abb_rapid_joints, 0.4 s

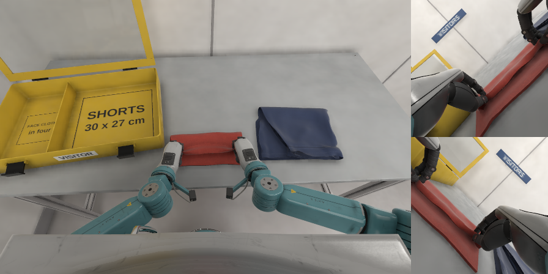R joints 23 37 -73 110 -41 -60 87, 425 -109 27, 48 7 -87, 86 14 49, 0, tips 17 44 122, 20 58 126, 4 53 123. L joints 4 24 -53 110 -47 -55 73, 414 92 26, 49 -3 -87, -87 6 -49, 0, tips 20 -45 122, 22 -58 126, 3 -50 123. Torso joints 361. Base. Head 0 58. Camera 119 0 602, 53 0 -85, 0 -100 0
T_ROB_R: MoveAbsJ [22.7,37.0,-73.2,110.4,-40.6,-60.0,87.2], vmax, fine, tool0;
T_ROB_R: g_MoveTo 0.0;
T_ROB_R: Set_thumb [16.6,43.9,121.7];
T_ROB_R: Set_index [19.8,58.1,125.6];
T_ROB_R: Set_middle [3.6,53.2,123.5];
T_ROB_L: MoveAbsJ [4.1,24.3,-52.7,109.6,-47.4,-54.8,72.7], vmax, fine, tool0;
T_ROB_L: g_MoveTo 0.0;
T_ROB_L: Set_thumb [19.8,-45.0,122.3];
T_ROB_L: Set_index [22.3,-57.9,125.9];
T_ROB_L: Set_middle [3.3,-49.7,122.6];
Set_torso [360.7];
Set_base [0.0,0.0,0.0];
Set_head [0.0,58.0];

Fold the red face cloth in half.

T_ROB_R: MoveAbsJ [23.0,37.6,-73.0,112.0,-38.8,-60.7,85.9], vmax, fine, tool0;
T_ROB_R: g_MoveTo 12.5;
T_ROB_R: Set_thumb [14.7,30.7,124.9];
T_ROB_R: Set_index [20.6,62.7,125.7];
T_ROB_R: Set_middle [4.0,63.0,125.7];
T_ROB_L: MoveAbsJ [4.3,24.5,-52.6,111.2,-45.6,-56.0,71.0], vmax, fine, tool0;
T_ROB_L: g_MoveTo 8.6;
T_ROB_L: Set_thumb [14.7,-32.5,124.7];
T_ROB_L: Set_index [20.7,-60.3,125.1];
T_ROB_L: Set_middle [3.8,-60.6,125.5];
Set_base [0.0,-0.2,0.0];
